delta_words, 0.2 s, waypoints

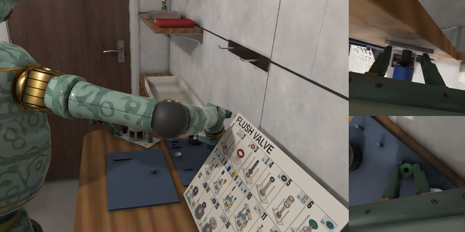R 177 569 971, 21 87 44, 90 0 -44, 24. L -203 571 1144, 72 51 -47, 55 0 83, 55. Base. Camera 594, 1 40 91, 100 -3 0

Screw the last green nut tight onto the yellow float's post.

R up 10 away 1 tipaway 0 close 11 L left 1 down 10 tipaway 1 tipleft 1 B500500500
